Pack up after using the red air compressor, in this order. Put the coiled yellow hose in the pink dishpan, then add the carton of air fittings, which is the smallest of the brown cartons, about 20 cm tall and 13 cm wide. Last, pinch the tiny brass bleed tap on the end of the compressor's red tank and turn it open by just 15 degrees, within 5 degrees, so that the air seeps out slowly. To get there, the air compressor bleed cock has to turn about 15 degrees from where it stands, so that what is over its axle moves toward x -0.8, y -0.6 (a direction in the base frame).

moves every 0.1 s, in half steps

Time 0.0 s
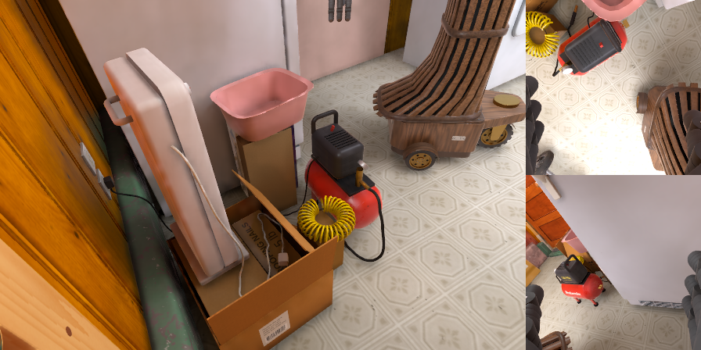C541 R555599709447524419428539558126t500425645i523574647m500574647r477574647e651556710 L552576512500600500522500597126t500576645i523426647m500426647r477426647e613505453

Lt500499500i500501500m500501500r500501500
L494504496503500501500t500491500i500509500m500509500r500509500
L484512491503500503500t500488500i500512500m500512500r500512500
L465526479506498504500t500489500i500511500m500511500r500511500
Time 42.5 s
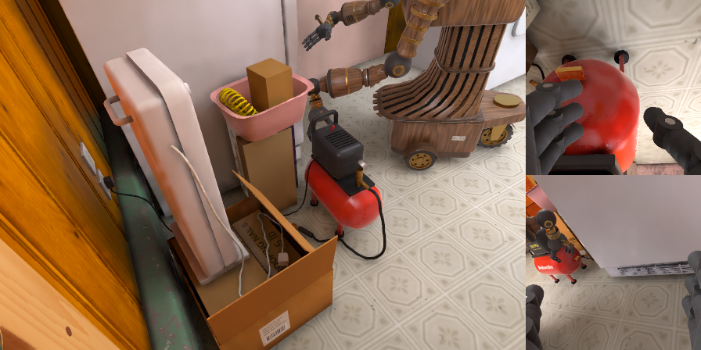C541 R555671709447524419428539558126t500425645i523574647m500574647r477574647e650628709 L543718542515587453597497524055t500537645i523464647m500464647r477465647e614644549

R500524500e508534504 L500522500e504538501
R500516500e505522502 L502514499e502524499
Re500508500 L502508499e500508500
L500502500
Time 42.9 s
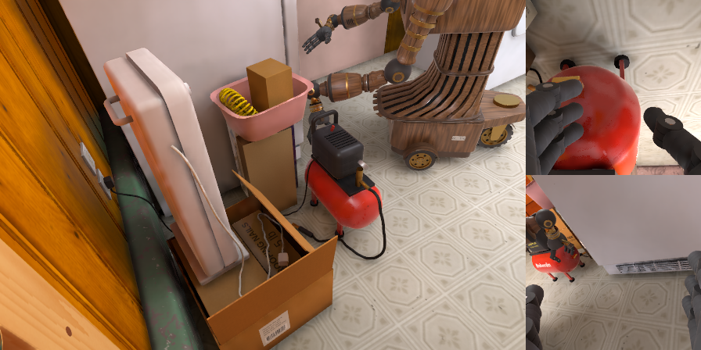C541 R555676709447524419428539558126t500425645i523574647m500574647r477574647e651633710 L543723542515587453597497524055t500537645i523464647m500464647r477465647e615650549

hold
hold
hold
L494506496499500498500t500497500i500503500m500502500r500502500
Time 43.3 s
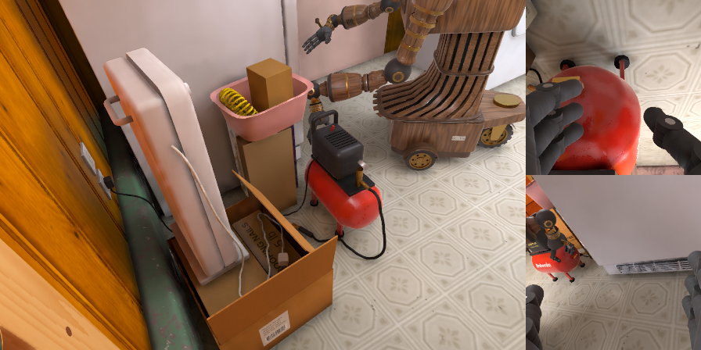C541 R555676709447524419428539558126t500425645i523574647m500574647r477574647e651633710 L543723542515587453597497524055t500537645i523464647m500464647r477465647e615650549

L486510490t500496499i500502500
L476516485497500497500t500490498i500505499m500505499r500505499
L465522481495500498500t500496500i500502500m500502500r500502500
L460526478497500497500t500501500
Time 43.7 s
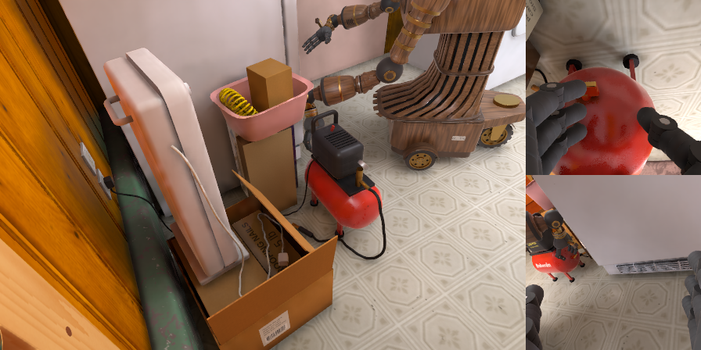C541 R555676709447524419428539558126t500425645i523574647m500574647r477574647e651633710 L537727539517585450597495525046t500531644i523467646m500468646r477468646e606647548

L462526477497500497500
L469526479497500497500r500499500
L478526480497500497500
L488524485
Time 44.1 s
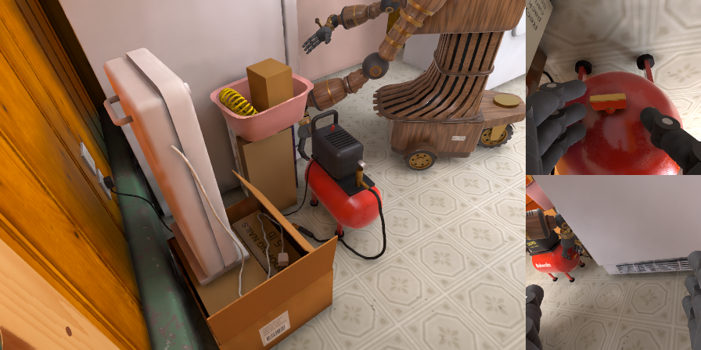C541 R555676709447524419428539558126t500425645i523574647m500574647r477574647e651633710 L531733534520583448597493525049t500534645i523467647m500467647r477467646e592641548

L497522491
L502518493
L503512497
hold
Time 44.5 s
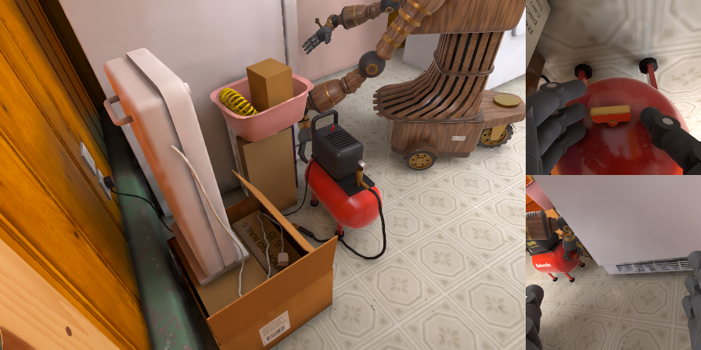C541 R555676709447524419428539558126t500425645i523574647m500574647r477574647e651633710 L531736533520583448597493525049t500534645i523467647m500467647r477467646e589639548

L500500500
Lt500496500i500504500m500504500r500504500
Lt500489500i500512500m500512500r500512500
Lt500489500i500512500m500512500
Li500507500m500507500r500507500
